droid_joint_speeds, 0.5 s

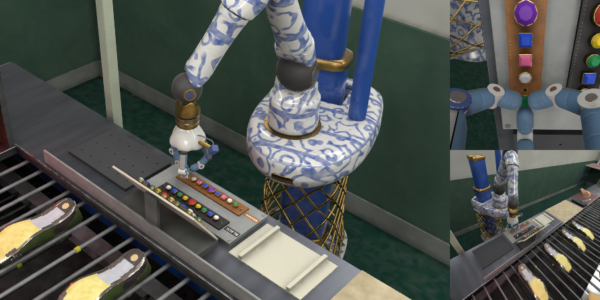R joints 6 21 -30 131 19 32 -2, 340 -182 28, -1 -1 -100, 67 -74 0, 8, tips 0 -12 133, 10 6 133, -10 6 132. Torso joints 465. Base. Camera 1563 471 1068, -75 -34 -57, -42 91 2

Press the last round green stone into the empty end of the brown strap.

[0.15, 0.11, 0.13, 0.00, 0.17, -0.07, -0.17, 1.00, 0.000, 0.000, 0.000, 0.001, -0.002, -0.001, 0.000, 0.000, 0.000, 0.000, 0.000, 0.000, 0.000]
